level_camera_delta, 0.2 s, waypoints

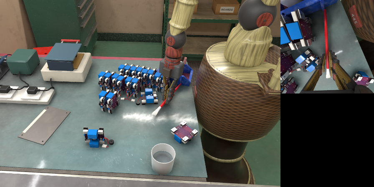R 119 688 807, -6 99 -9, 83 0 -55, 10. Camera 722, 0 64 77, 100 0 0

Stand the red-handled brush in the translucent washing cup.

R496439494500501500490
